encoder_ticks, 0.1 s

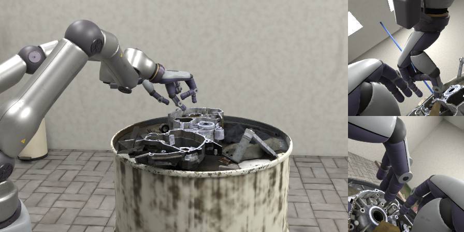R joints -11 39 97 -112 43 109, 714 -205 994, 34 -23 -91, 88 -26 39, 13, tips 16 27 137, 25 76 138, 5 37 99, -11 30 89. L joints -15 62 43 70 43 -96, 712 -120 1007, 33 -64 -69, -31 62 -72, 40, tips 17 -23 137, 25 -80 138, 6 -80 138, -14 -81 134. Camera -396 -1260 1376, 68 69 -27, 71 -70 -1
1919,2488,3151,777,2538,3285,13,16,27,137,25,76,138,5,37,99,-11,30,89,1878,2755,2532,2840,2543,957,40,17,-23,137,25,-80,138,6,-80,138,-14,-81,134

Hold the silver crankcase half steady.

1924,2503,3136,771,2535,3288,13,16,27,137,24,76,138,5,37,99,-11,31,88,1879,2767,2518,2840,2543,959,40,17,-23,137,25,-80,138,5,-80,138,-15,-81,134
